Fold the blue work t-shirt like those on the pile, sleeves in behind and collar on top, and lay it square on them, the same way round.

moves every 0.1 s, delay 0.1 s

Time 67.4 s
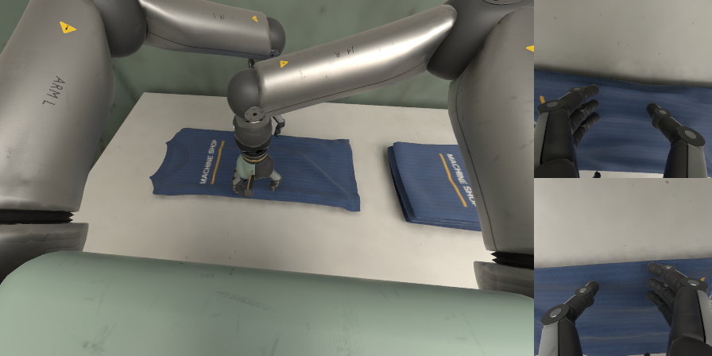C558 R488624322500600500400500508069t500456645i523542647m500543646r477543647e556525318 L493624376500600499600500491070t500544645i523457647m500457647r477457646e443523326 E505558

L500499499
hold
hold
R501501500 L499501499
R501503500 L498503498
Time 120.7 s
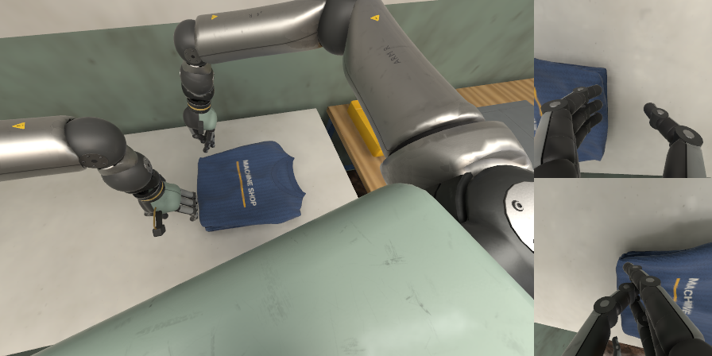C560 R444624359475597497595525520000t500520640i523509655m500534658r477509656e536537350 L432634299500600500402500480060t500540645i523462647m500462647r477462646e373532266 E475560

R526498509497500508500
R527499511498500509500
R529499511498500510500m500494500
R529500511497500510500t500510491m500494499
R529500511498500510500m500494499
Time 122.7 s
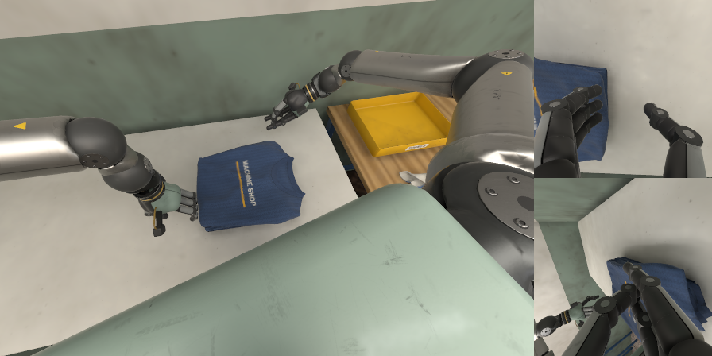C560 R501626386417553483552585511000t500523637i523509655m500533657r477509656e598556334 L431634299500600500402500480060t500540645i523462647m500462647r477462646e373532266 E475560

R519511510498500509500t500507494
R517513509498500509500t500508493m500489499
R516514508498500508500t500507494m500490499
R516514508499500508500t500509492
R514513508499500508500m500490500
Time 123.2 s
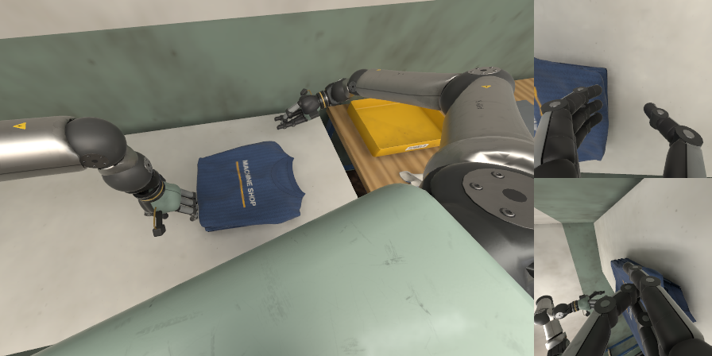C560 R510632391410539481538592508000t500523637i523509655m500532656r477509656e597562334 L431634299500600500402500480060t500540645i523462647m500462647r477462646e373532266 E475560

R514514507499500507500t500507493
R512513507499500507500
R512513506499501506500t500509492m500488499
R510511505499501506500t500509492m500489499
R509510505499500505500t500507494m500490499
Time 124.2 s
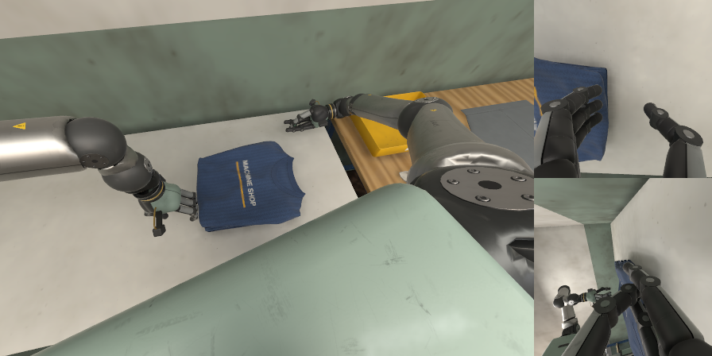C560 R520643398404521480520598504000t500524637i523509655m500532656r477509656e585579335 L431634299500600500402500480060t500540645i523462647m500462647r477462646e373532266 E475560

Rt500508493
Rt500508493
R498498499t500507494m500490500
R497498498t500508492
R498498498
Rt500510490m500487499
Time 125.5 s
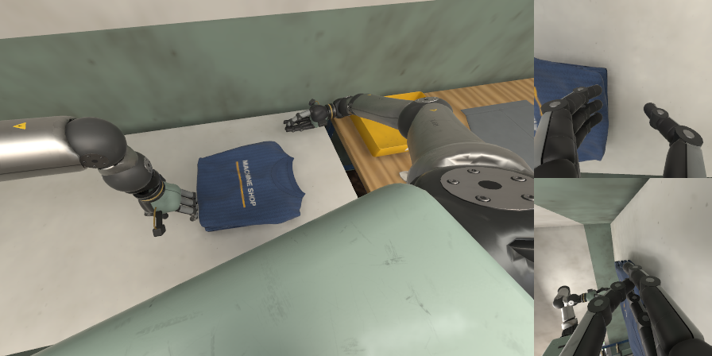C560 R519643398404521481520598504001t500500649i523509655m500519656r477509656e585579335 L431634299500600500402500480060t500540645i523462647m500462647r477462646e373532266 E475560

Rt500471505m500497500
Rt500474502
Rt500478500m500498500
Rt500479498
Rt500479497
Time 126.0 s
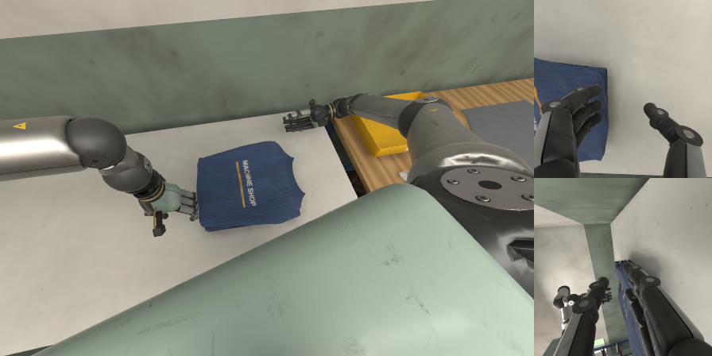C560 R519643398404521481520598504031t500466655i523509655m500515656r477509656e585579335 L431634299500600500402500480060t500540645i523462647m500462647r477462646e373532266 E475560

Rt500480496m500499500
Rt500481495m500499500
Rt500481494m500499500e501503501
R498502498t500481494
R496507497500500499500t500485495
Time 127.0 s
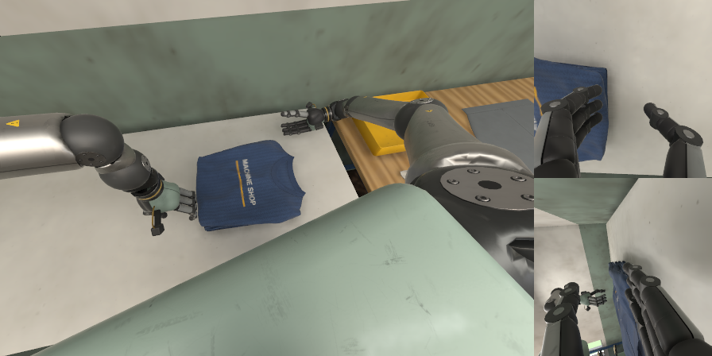C560 R516649397405525481524597505071t500424645i523509655m500513656r477509656e583581336 L431632299500600500402500480060t500540645i523462647m500462647r477462646e373531266 E475560

R484513494500500498500
R481511494
R478510493
R476508493
R475506493
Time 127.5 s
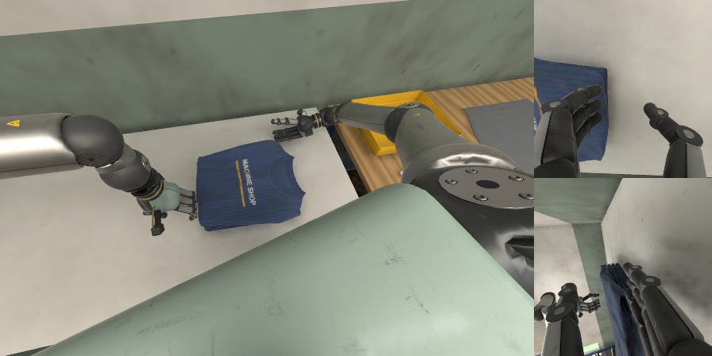C560 R507655394406527480526596505074t500421644i523509655m500513656r477509656e579584336 L431632299500600500402500480060t500540645i523462647m500462647r477462646e373531266 E475560

R475504493
R477502493
R479501494
R480500494
R483500495
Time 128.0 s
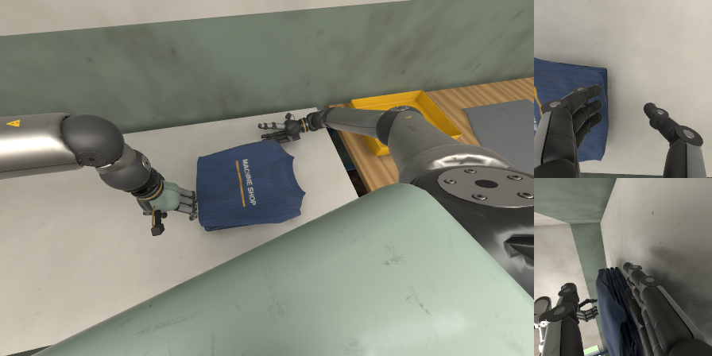C560 R495658392406527480526596505074t500421644i523509655m500513656r477509656e575586337 L431632299500600500402500480060t500540645i523462647m500462647r477462646e373531266 E475560

R485499496
R490499497
hold
hold
hold
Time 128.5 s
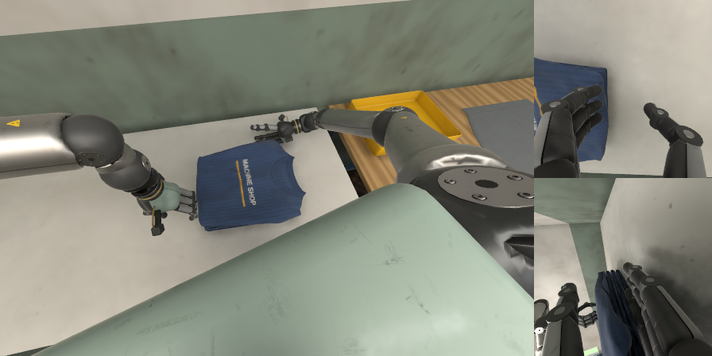C560 R488659390406527480526596505074t500421644i523509655m500513656r477509656e574587337 L431632299500600500402500480060t500540645i523462647m500462647r477462646e373531266 E475560

hold
R499499496
R499499493
R499499491
R499499490
R499499490
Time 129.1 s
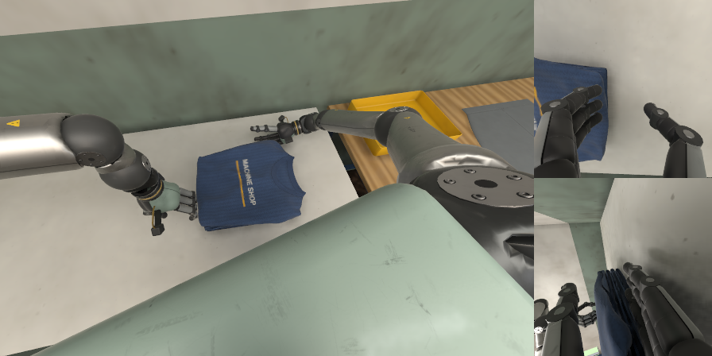C560 R488659388406527481526596505074t500421644i523509655m500513656r477509656e575586336 L431632299500600500402500480060t500540645i523462647m500462647r477462646e373531266 E475560

R498500491
R498499492
R498498493
R499497495
R499495496
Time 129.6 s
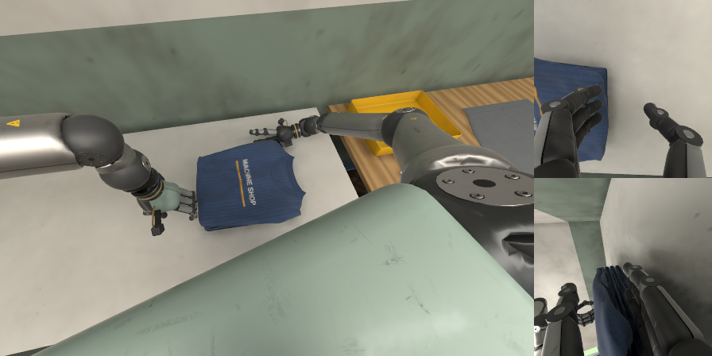C560 R487659384406527481527596505074t500421644i523509655m500513656r477509656e579586335 L431632299500600500402500480060t500540645i523462647m500462647r477462646e373531266 E475560

R499491497
R499488497
R500487498
R500487498500500499500
R499489498
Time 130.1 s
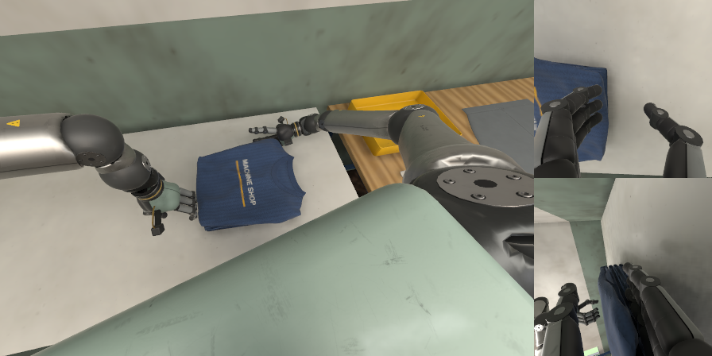C560 R487654383406527481527596506074t500421644i523509655m500513656r477509656e583582335 L431632299500600500402500480060t500540645i523462647m500462647r477462646e373531266 E475560

R500490498
R500490498
R500490498
R499490498501500499500
R500491499
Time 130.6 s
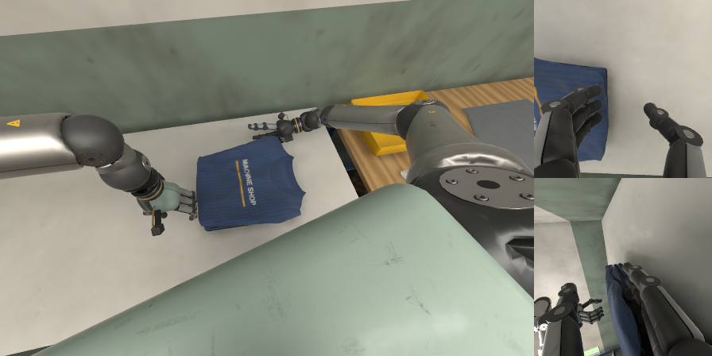C560 R487649383406528481527596505074t500421644i523509655m500513656r477509656e585580335 L431632299500600500402500480060t500540645i523462647m500462647r477462646e373531266 E475560

R500492498
R500493499
R499493499
R499494499
R500496498
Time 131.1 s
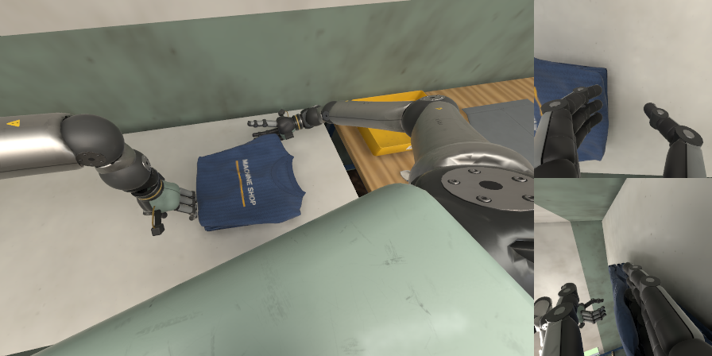C560 R487646383406529481528596506074t500421644i523509655m500513656r477509656e587577335 L431632299500600500402500480060t500540645i523462647m500462647r477462646e373531266 E475560

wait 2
R499499499
hold
R500499497500499499500
R501499495
R501499494500499500500
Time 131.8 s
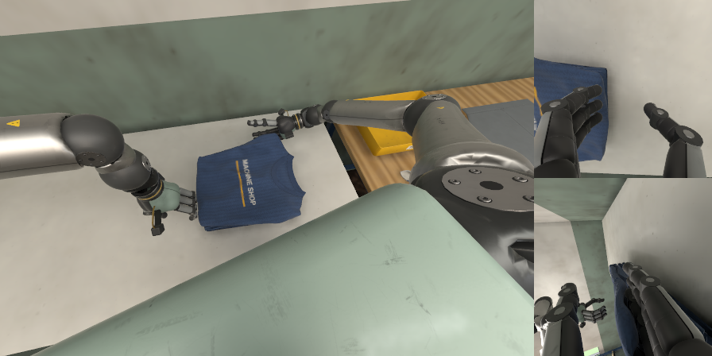C560 R487645382406529480529596506074t500421644i523509655m500513656r477509656e587577335 L431632299500600500402500480060t500540645i523462647m500462647r477462646e373531266 E475560

R500499494500498500500
R500498494500498500500
R500498493500498500500
R501499492500498500500
R501499493500498500500
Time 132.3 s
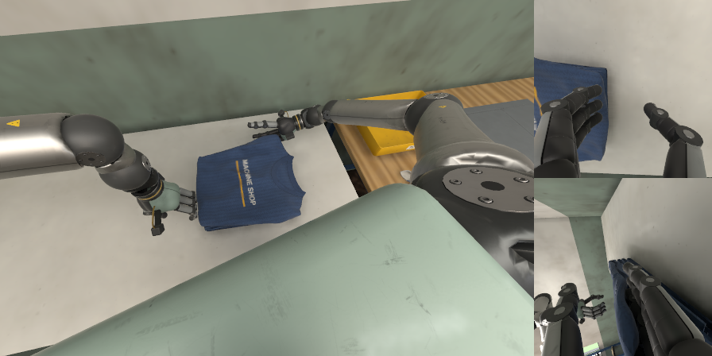C560 R488645380407529478529596507074t500421644i523509655m500513656r477509656e588576335 L431632299500600500402500480060t500540645i523462647m500462647r477462646e373531266 E475560

R501500493500498500500
R501500493500497500500
R501499493
R501499493501498500500
R501499492500497500500
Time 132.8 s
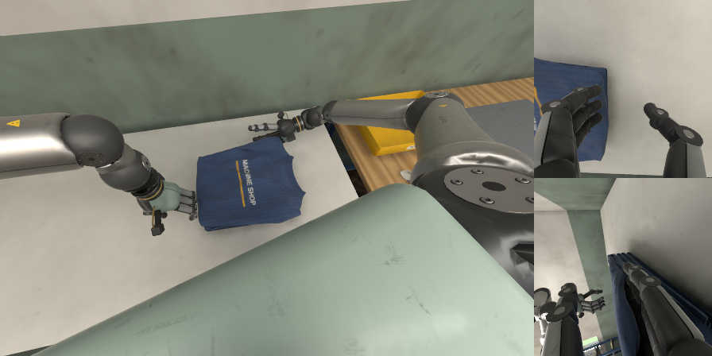C560 R488645377408529474528596508074t500421644i523509655m500513656r477509656e588575335 L431632299500600500402500480060t500540645i523462647m500462647r477462646e373531266 E475560

R501499492500497500500
R501499492500498500500
R501499493500498500500
R501499493500497500500
R501499493500497500500
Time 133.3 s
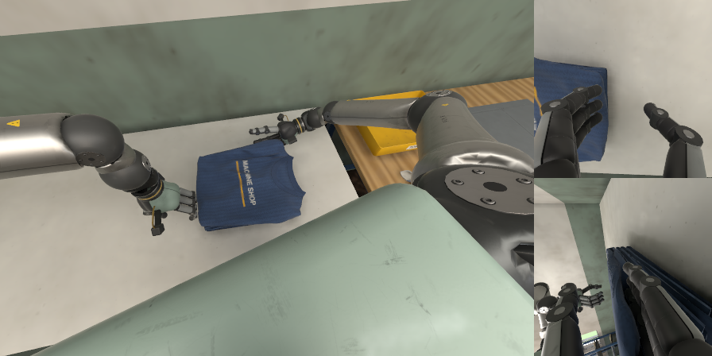C560 R489645373409529470528596509074t500421644i523509655m500513656r477509656e589575335 L431632299500600500402500480060t500540645i523462647m500462647r477462646e373531266 E475560

R501500492500497500500
R501500492500497500500
R501499493
R501499493501498500500
R502499493501497500500
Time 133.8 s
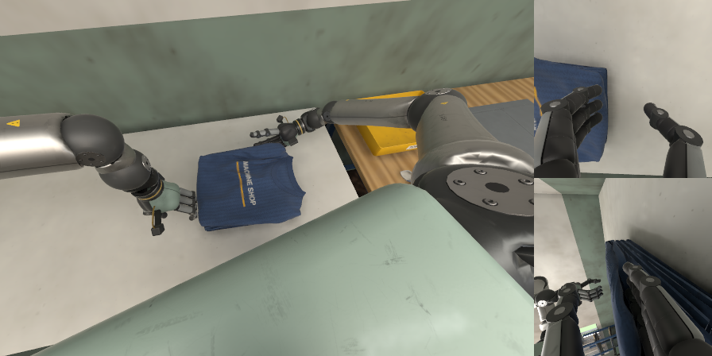C560 R490646370411529465527596510074t500421644i523509655m500513656r477509656e589574336 L431632299500600500402500480060t500540645i523462647m500462647r477462646e373531266 E475560

R501499494500497500500
R500499494
R500499494500498500500
R501499494
R501499495500498500500r500501500
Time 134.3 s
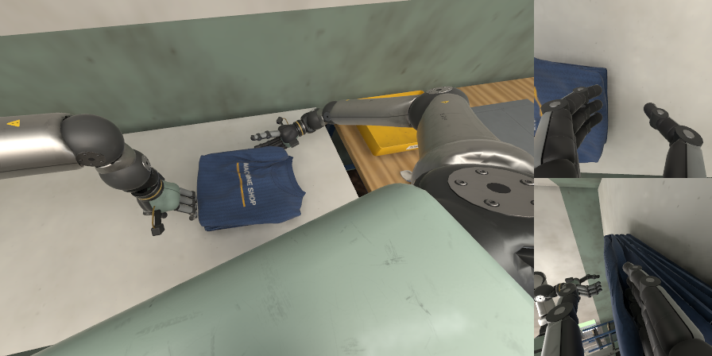C560 R491646367412529462526596512074t500421644i523509655m500513656r477508656e589573336 L431632299500600500402500480060t500540645i523462647m500462647r477462646e373531266 E475560

hold
R500499498
hold
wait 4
Rt500497498
Rt500486492
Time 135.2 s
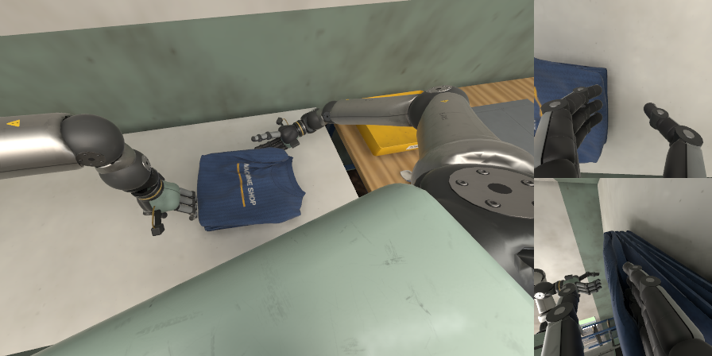C560 R491646366413529460526596512074t500421644i523509655m500513656r477508655e588573336 L431632299500600500402500480060t500540645i523462647m500462647r477462646e373531266 E475560

Rt500481487
Rt500483488
Rt500490492
Rt500495496
Rt500497498
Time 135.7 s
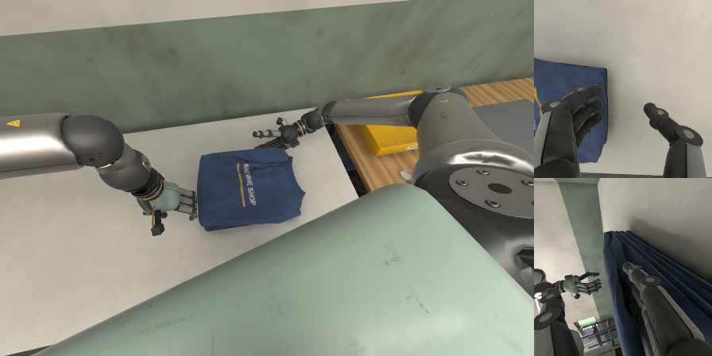C560 R491646366413529460526596512093t500403631i523509655m500513656r477508655e588573336 L431632299500600500402500480060t500540645i523462647m500462647r477462646e373531266 E475560

hold
hold
Rt500501501
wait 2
L503498500501503500500t500502500i500498500m500498500r500498500
L507495501501507501500t500505500i500494500m500494500r500494500
L510494502502509502500t500509500i500491500m500491500r500491500
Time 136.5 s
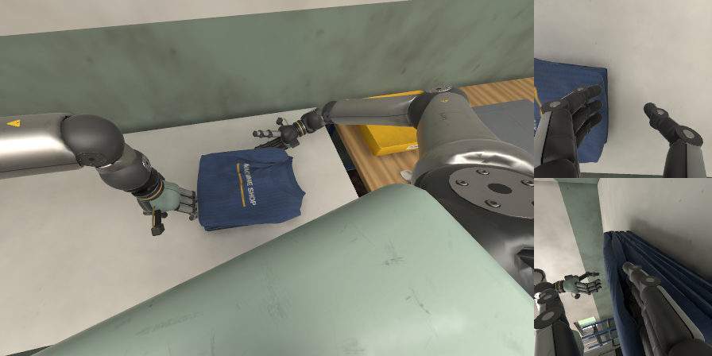C560 R491646366413529460526596512094t500402631i523509655m500513656r477508655e588573336 L432632299500600501401500483061t500540645i523461647m500462647r477461646e374530267 E475560

L511494503503510502500t500511500i500489500m500489500r500489500
L511493504503511502500t500512500i500489500m500488500r500489500e513487510
L511493505503512502500t500513500i500489500m500488500r500488500e516480510
L512492505503512502500t500514500i500488500m500488500r500488500e516483510
L513492506503513502500t500513500i500488500m500489500r500488500
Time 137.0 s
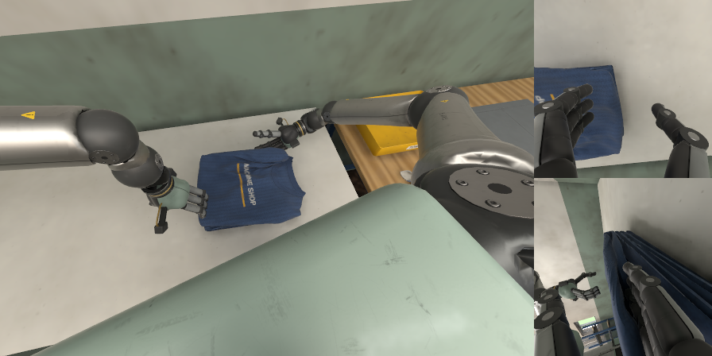C560 R491646366413529460526596512094t500402631i523509655m500513656r477508655e588573336 L437629302497600506400496501089t500554645i523447647m500447647r477447647e380525272 E475560

L514492507503514502500t500512500i500488500m500489500r500489500
L514493507503514502500t500512500i500489500m500489500r500491501
L515492508504515503500t500508501i500490500m500490500r500493501
Rt500499499 L515492508504515503500r500494500
L515493508504516503500t500504500i500498500
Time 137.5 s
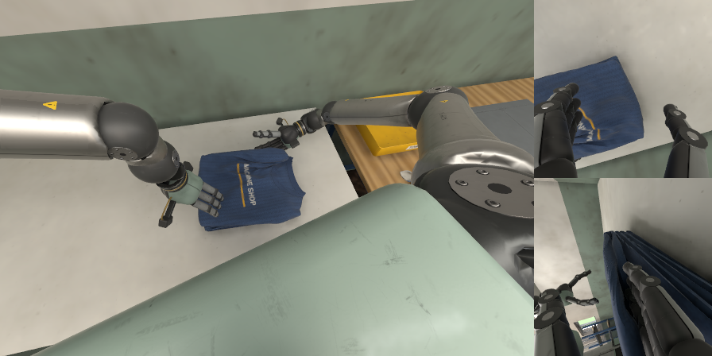C560 R491646366413529460526596512093t500402631i523509655m500513656r477508655e588573336 L446625307494599513405490529126t500572646i523427647m500427647r477429647e389520278 E475560

L515493510504516503500t500503499
L516493510504516502500
L517494510504517503500e515493507
L517495511505516504500e519493509
L518495512506514505500e521496511
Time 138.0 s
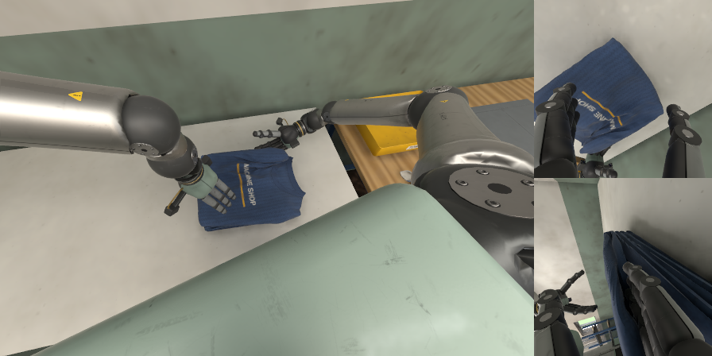C560 R491646366413529460526596512094t500401630i523509655m500513656r477508655e588573336 L454622313494598521417483554126t500575645i523426647m500426647r477427647e395517282 E475560

L518496513507511505500e523495511
L519496514507510506500
L519496515507510506500
L519496516508510506500
L518496517508510506500
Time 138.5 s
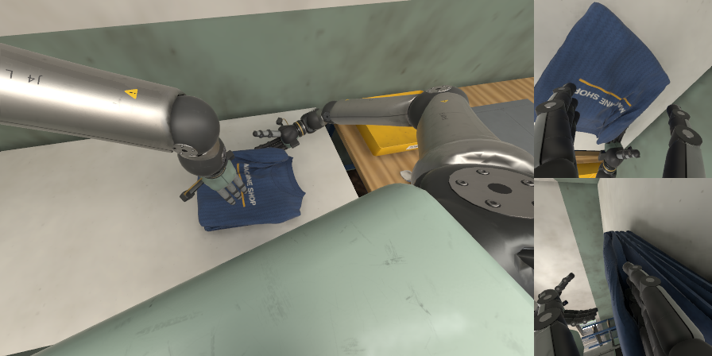C560 R491646366413529460526596512094t500401630i523509655m500513656r477508655e588573336 L465620322490593536435467568126t500575645i523426647m500426647r477427647e412514289 E475560

L518496518507509506500
L518497519507509506500
L518497518508510506500
L518497518508510506500
L518497519508510507500
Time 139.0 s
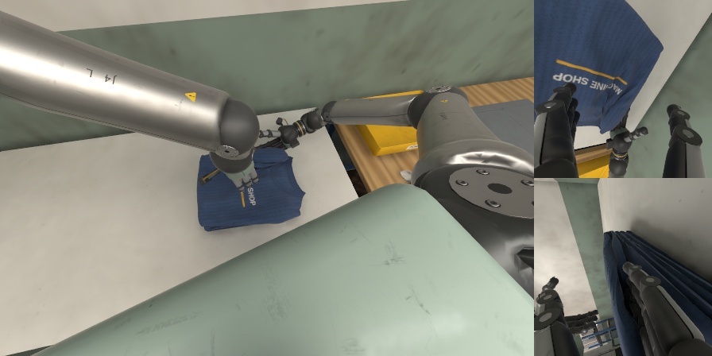C560 R491646366413529460526596512094t500401630i523509655m500513656r477508655e588573336 L473618332487587548451452573126t500575645i523426647m500426647r477427647e423513292 E475560

L517498519507509506500
L516498518507509506500
L515498517507509506500e516509505
L515498517507509506500e515507504
L514499516507509505500e515506503
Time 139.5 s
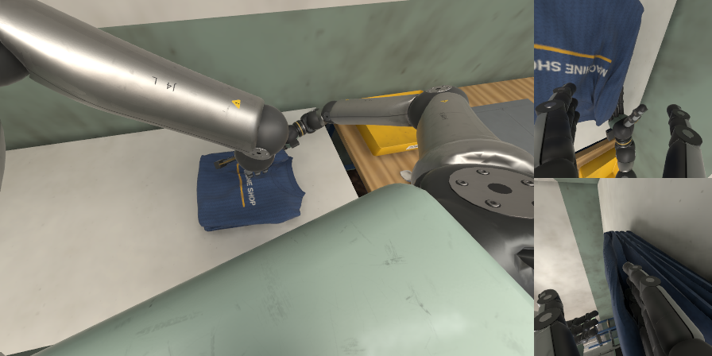C560 R490646366413529460526596512094t500401630i523509655m500513656r477508655e588573336 L483617344487577562472437572126t500575645i523426647m500426647r477427647e437516295 E475560

L514498516507509505500e511509503
L514498515507508505500e508511504
L513499514506508505500e505514505
L511500512507508504500e499518506
L510502511508508502500e494521506
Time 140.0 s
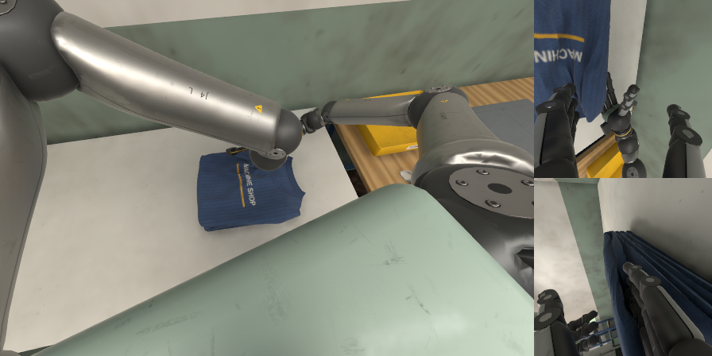C560 R490646366413529460526596512094t500401630i523509655m500513656r477508655e588573336 L490617353490569572489428568126t500575645i523426647m500426647r477427647e441520296 E475560

L508504510508507501500e491520505
L508506509508507500500e490522505
L508507508508507500500e489524505
L507507507507506500500e487522503
L506507506506506500500e490516502
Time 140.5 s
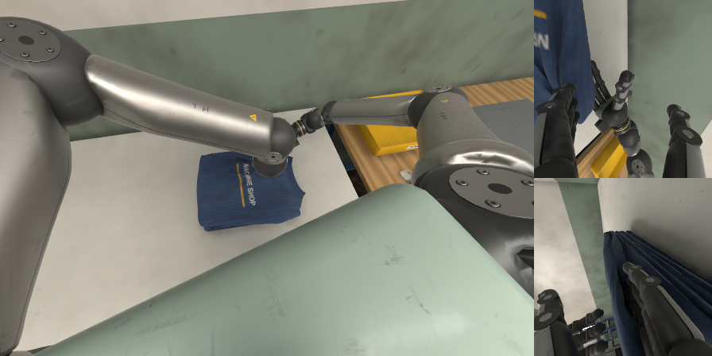C560 R490646366413529460526596512094t500401630i523509655m500513656r477508655e588573336 L496620360499558582499418558126t500575645i523426647m500426647r477427647e437532299 E475560

L505506505506505500500e492511500
L503503503
hold
hold
hold
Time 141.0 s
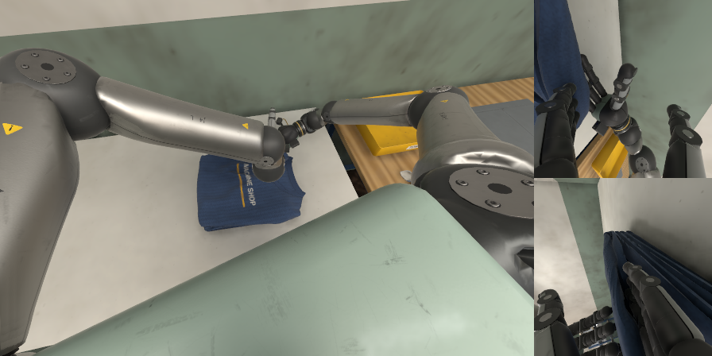C560 R491646366413529460526596512094t500401630i523509655m500513656r477508655e588573336 L498622363505552586503414552126t500575645i523426647m500426647r477427647e434537300 E475560

hold
hold
L498499498
L497499497
hold
hold
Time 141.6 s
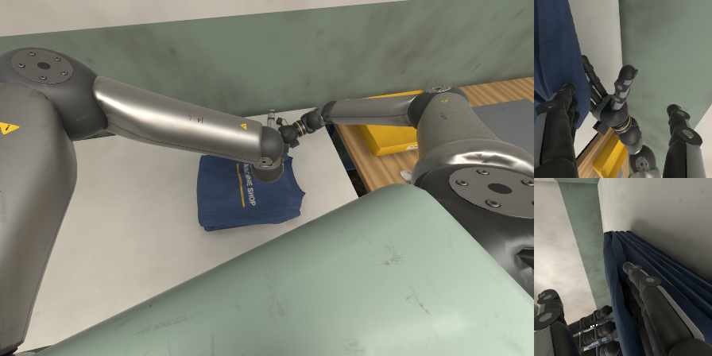C560 R491646366413529460526596512094t500401630i523509655m500513656r477508655e588573336 L498622362505552585503414552126t500575645i523426647m500426647r477427647e433537300 E475560

hold
L500501499e498503499
L500505499e496509500
L499506499e495512501
L499506498e496511501
L500506498e496511500
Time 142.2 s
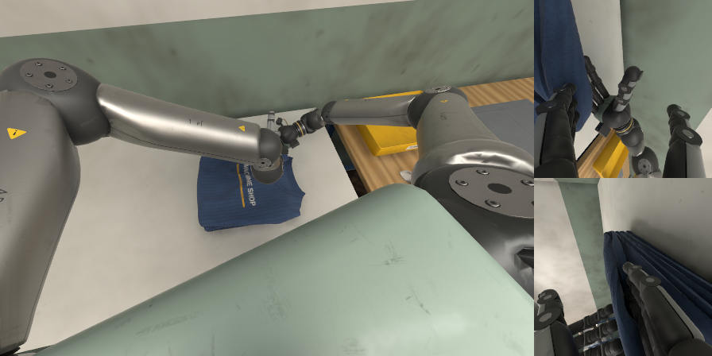C560 R490646366413529460526596512094t500401630i523509655m500513656r477508655e588573336 L498625362505552585503414552126t500575645i523426647m500426647r477427647e431541300 E475560

L500504498e495510499
L499503498e494510500
L499502499e495508499
L498501502e495506499
L497500505i500499499e494505499
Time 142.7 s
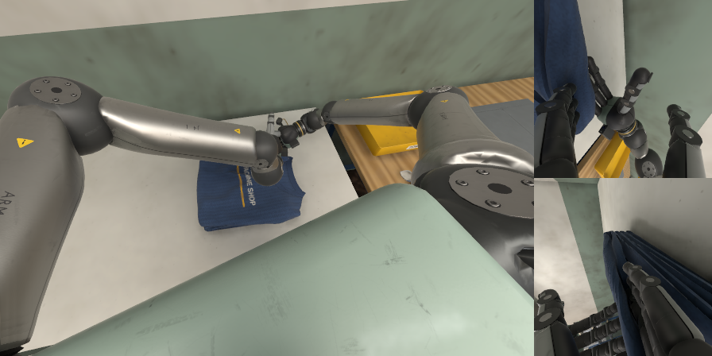C560 R491646366413529460526596512094t500401630i523509655m500513656r477509656e588573336 L498627363505552585503414552126t500575645i523427647m500426647r477427647e428546300 E475560

L497500506e495503500
L497499506m500500499e495503498
L497499505
L498500505m500499499
L498499505m500499500
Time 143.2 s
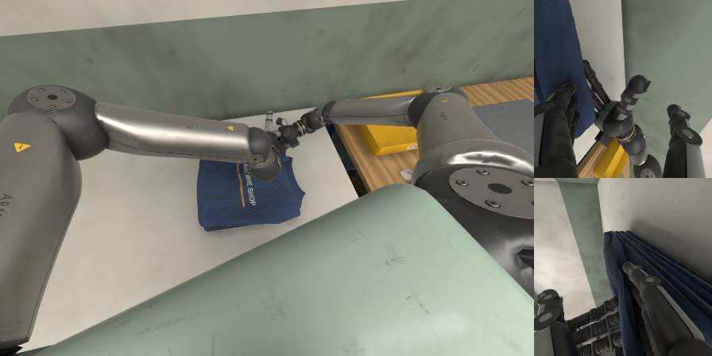C560 R491646366413529460526596512094t500401630i523509655m500513656r477509656e588573336 L497627366505552585503415552126t500575645i523426646m500427646r477427647e426547299 E475560

L498499504r500499500
L497498504
L497498504
L497499504
L498499503r500501500
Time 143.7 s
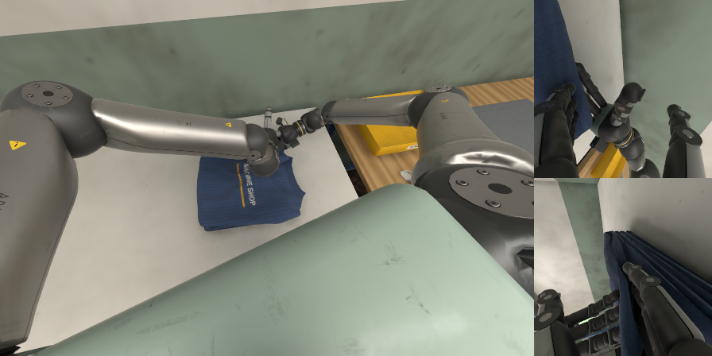C560 R491646366413529460526596512094t500401630i523509655m500513656r477509656e588573336 L496627369505552585503415552126t500575645i523426646m500426646r477425647e426546299 E475560

L498499502
Lr500502500
Lr500503500
hold
R500499498500500499500 Lr500503501
hold
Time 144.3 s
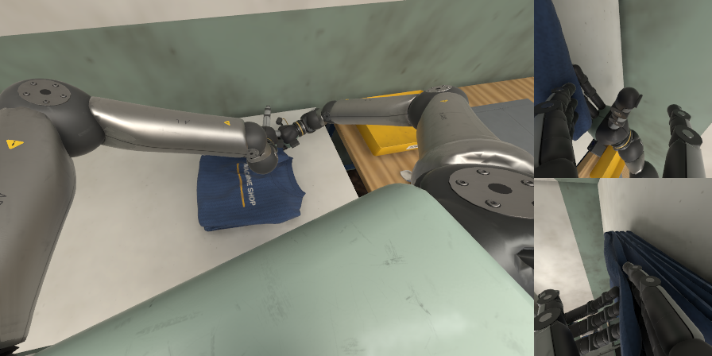C560 R491646366413529460526596512094t500401630i523509655m500513656r477510656e588573336 L495627370505552585503415552126t500576645i523426646m500426647r477425646e426546299 E475560

hold
hold
R499498498 L499499500r500502501
L499499501r500502502
L499499502r500503502
L498499502
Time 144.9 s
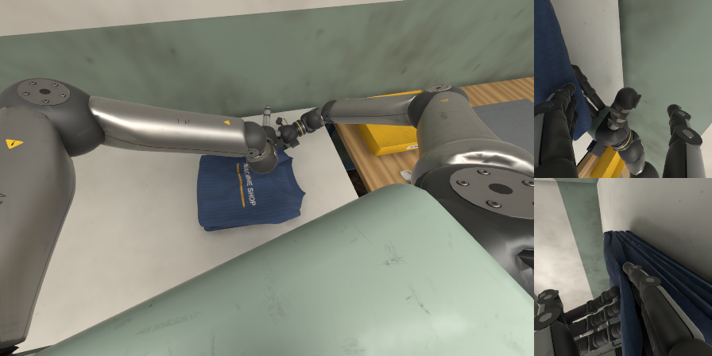C560 R491646366413529460527596512094t500401630i523509655m500513656r477510656e588572336 L495627371505552585503415552126t500576645i523426646m500426647r477425646e426545299 E475560

L498499503
L498499503r500504502
L498500502
L498500502r500503501
L498499502
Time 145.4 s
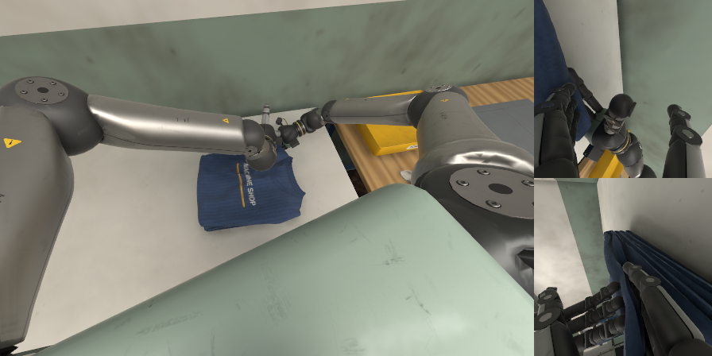C560 R491646366413529460526596512094t500401630i523509655m500513656r477510656e588572336 L494627373505552585503415552126t500576645i523426646m500426647r477428648e426545299 E475560

L498499502r500500499
L498500502
L498500502r500498499
L499499502r500497499
L499499502r500497499
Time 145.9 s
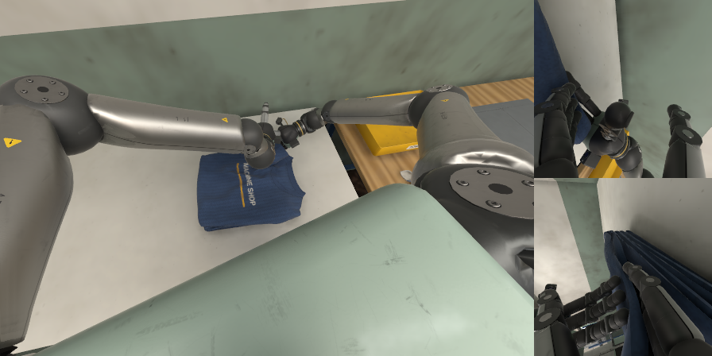C560 R490645366413529460527596512094t500401630i523509655m500513656r477510656e588572336 L493627375505552585503414552126t500576645i523426646m500426647r477429647e426544299 E475560

L499499502r500497499
L499500501r500497499
hold
L499499499
hold
hold
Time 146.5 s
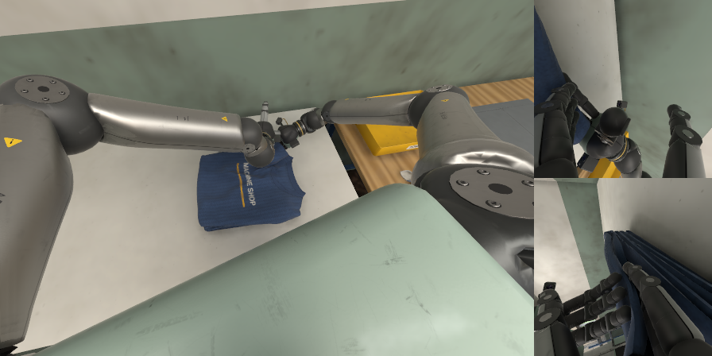C560 R490646366413529460526596512095t500401630i523509655m500514656r477510656e588572336 L493627376505552585503414552126t500576645i523426646m500426647r477426647e426544299 E475560

L500496498
L500492497
L500490497
L501490496r500500501
L502491493r500501500
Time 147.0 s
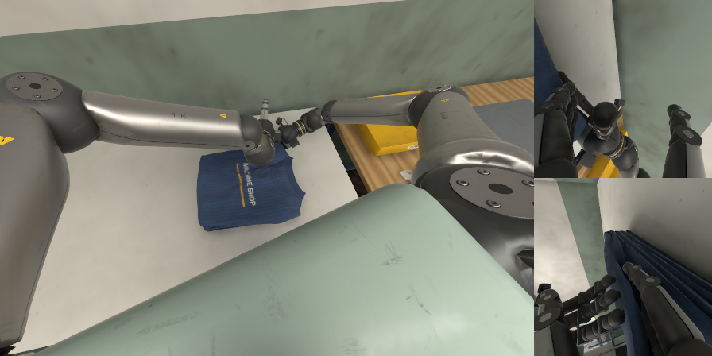C560 R490645366413529460527596512094t500401630i523509655m500513656r477509656e588572336 L493624375505552585503414552126t500576645i523426646m500426647r477425646e425543299 E475560

L503491491
L503492488r500501500
L503493486
L503495486
L503497487
